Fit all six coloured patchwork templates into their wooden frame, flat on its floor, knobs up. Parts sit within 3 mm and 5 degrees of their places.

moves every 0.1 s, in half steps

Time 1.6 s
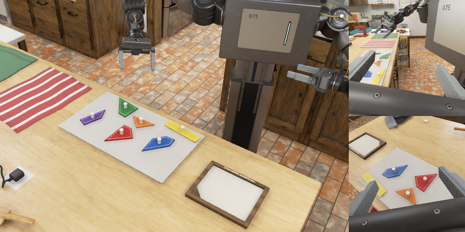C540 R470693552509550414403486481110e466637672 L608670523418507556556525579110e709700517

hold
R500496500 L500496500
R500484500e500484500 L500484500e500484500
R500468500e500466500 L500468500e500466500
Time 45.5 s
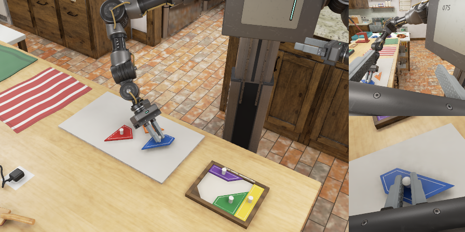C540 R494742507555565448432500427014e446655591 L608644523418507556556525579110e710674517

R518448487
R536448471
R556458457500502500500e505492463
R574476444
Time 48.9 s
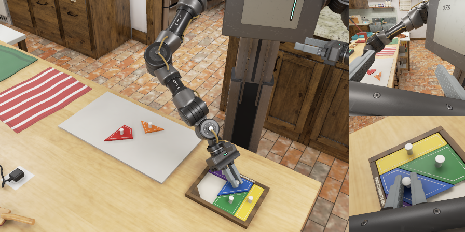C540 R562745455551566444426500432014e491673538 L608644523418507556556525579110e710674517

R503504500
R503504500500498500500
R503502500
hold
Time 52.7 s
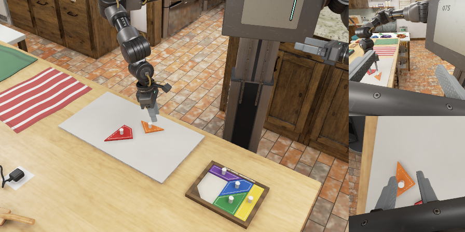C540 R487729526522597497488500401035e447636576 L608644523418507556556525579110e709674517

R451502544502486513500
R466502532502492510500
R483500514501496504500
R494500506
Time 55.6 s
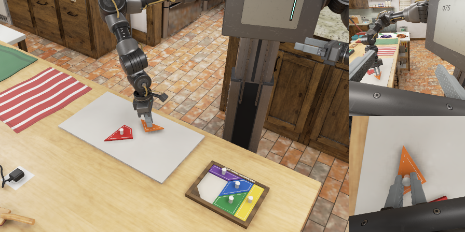C540 R483744531518598499493500400014e447641577 L608644523418507556556525579110e709674517

R513448487500514500500
R520454477500522500500
R525466469500530500500
R529478464501536501500
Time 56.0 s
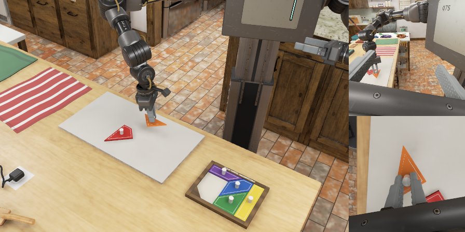C540 R487735527517598496478500402014e447638576 L608644523418507556556525579110e709674517

R532486461500538500500
R533492463500538500500
R532496464500538500500
R533498463500540500500
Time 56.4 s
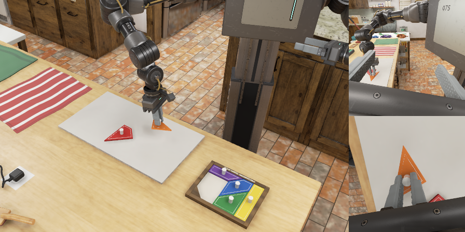C540 R493733520515599492452500412014e450639570 L608644523418507556556525579110e709674517

R532500461500540500500
R532500461500540500500
R532500461499540501500e524502459
R532500461499538501500
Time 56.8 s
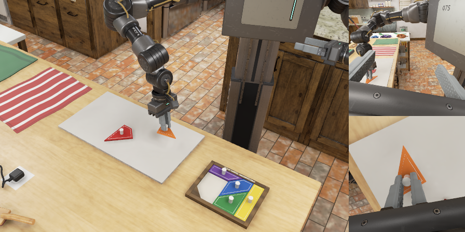C540 R500733512512599488429500429014e454640561 L608644523418507556556525579110e709674517

R532498461497538500500
R533500463499540499500
R532500464500540500500
R531500463500538500500
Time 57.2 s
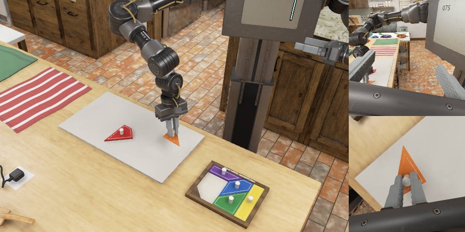C540 R507733504508598485412500452014e460642553 L608644523418507556556525579110e709674517

R532498461500538500500
R532500461500540500500
R533500463500540500500
R531500463499540501500
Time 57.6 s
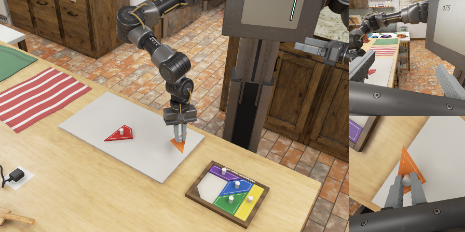C540 R513733496504598483402500478014e467643545 L608644523418507556556525579110e709674517

R531498463500540500500
R533498463500538500500
R532500464500538500500
R532500461499540501500
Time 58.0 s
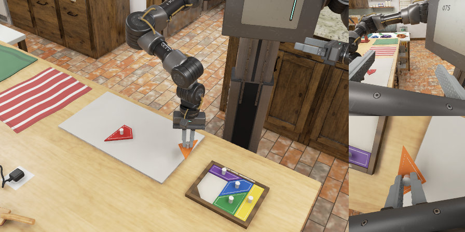C540 R520733488499599483400500506014e476645537 L608644523418507556556525579110e709674517

R532500461499540501500
R533500463500540500500e555494461
R532500464500538500500e555480461
R531498463500538500500e560484461
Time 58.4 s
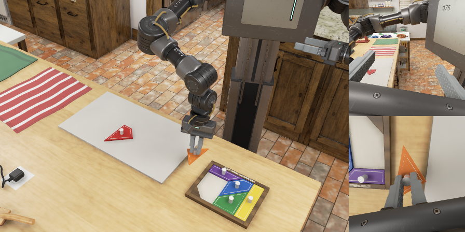C540 R526733480494598484406500534014e488644529 L608644523418507556556525579110e709674517

R531498463500538500500e563490464
R531500463500540500500e562488468
R532502461499540501500e569494469
R532506461499540501500
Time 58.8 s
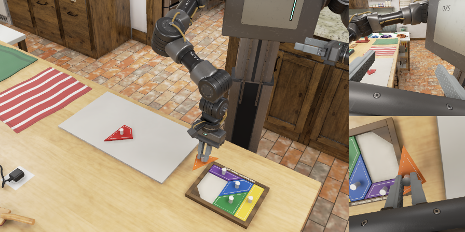C540 R533733473490599486419500559014e501642522 L608644523418507556556525579110e709674517

R532510464500538500500
R528518469500534500500
R522524474499528501500
R515534481499520501500
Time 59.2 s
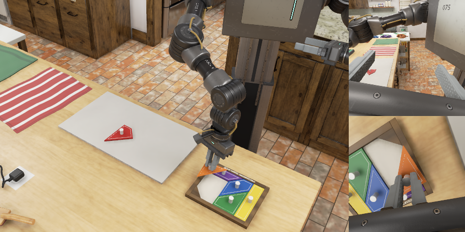C540 R539737466487599489436500577014e515646518 L608644523418507556556525579110e710673517

R510538487497514500500
R506532494
R501522499500502500500
hold
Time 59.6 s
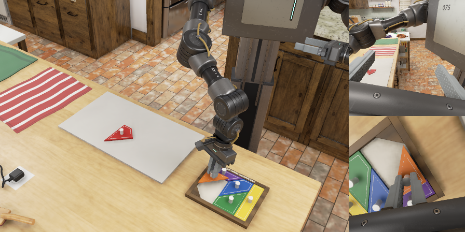C540 R540743464486598489441500581014e521650518 L608644523418507556556525579110e710673517

R500502500
hold
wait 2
R500502500
R500506500499502499500
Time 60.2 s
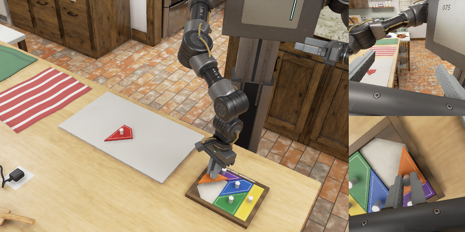C540 R540743464486598490441500581014e521650518 L608644523418507556556525579110e710673517

R501508501
R500508500
R500508500
R500508500
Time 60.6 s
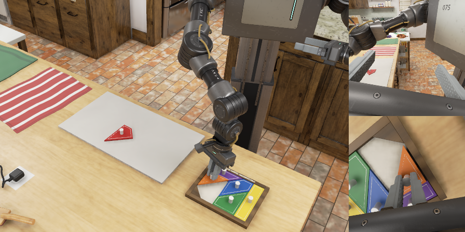C540 R540745464486598489442501581014e522652519 L608644523418507556556525579110e710674517

R500508500
R500506503
R499504504
R499504504
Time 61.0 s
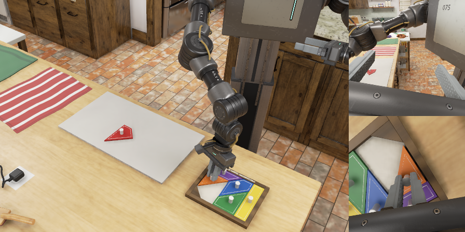C540 R540747464486598489442501581014e522653519 L608644523418507556556525579110e710673517

hold
hold
R499502501
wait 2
R500502500500500500513
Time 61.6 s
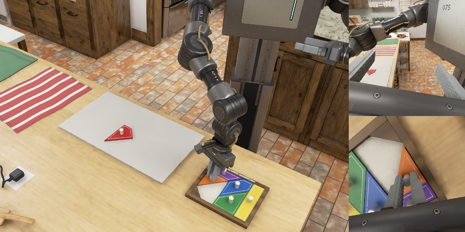C540 R540747465486598489442501581014e521653519 L608644523418507556556525579110e710673517

hold
hold
hold
R500496500
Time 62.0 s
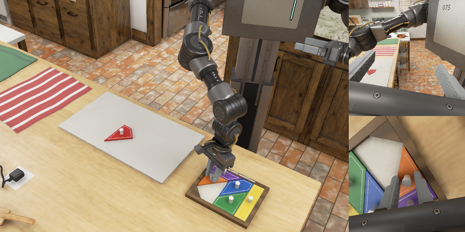C540 R540747465486598489442500581027e522653519 L608644523418507556556525579110e710674517

R499482501
R500466503
R494444506500502500500
R485430513500506500509
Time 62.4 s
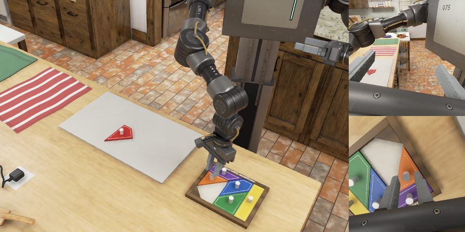C540 R539739465486598489442501582027e518649518 L608644523418507556556525579110e710674517

R459428530500516503500e438440504
R433440549499524504500e420430511
R410464561497532506500e414432519
R400486568497534506500e421444524
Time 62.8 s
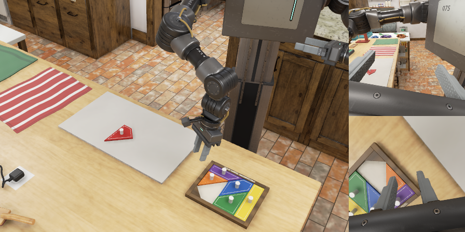C540 R525729475481598490458501591036e503636520 L608644523418507556556525579110e709674517

R396498569499536507500e423470531
R399502569500536506500e428478531
R400506568502536507500e434478536
R399502566500536508500
